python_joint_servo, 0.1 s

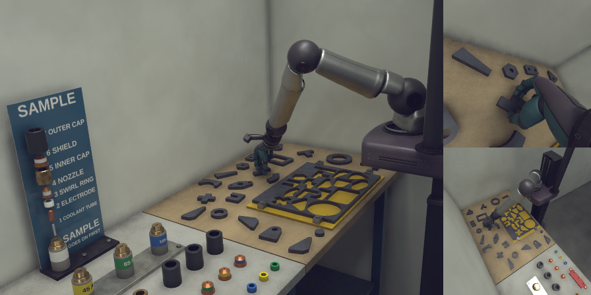R joints -39 66 -38 100 33 1 31, 589 20 17, 1 -1 -100, 81 -59 1, 38, tips 15 22 124, 23 75 125, 6 75 125, -10 40 64, -21 39 58. Torso joints 788. Base. Camera -361 1495 723, 58 -75 -33, -80 -59 -6
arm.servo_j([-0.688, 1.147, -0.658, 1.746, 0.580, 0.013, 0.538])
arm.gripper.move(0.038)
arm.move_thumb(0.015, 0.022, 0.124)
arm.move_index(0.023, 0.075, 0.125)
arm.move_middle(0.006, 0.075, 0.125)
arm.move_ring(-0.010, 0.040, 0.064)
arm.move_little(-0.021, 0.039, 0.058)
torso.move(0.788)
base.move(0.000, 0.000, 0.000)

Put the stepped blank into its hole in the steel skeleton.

arm.servo_j([-0.672, 1.051, -0.637, 1.805, 0.538, 0.001, 0.493])
arm.gripper.move(0.023)
arm.move_thumb(0.018, 0.053, 0.114)
arm.move_index(0.022, 0.057, 0.121)
arm.move_middle(0.006, 0.057, 0.119)
arm.move_ring(-0.010, 0.040, 0.061)
arm.move_little(-0.020, 0.040, 0.056)
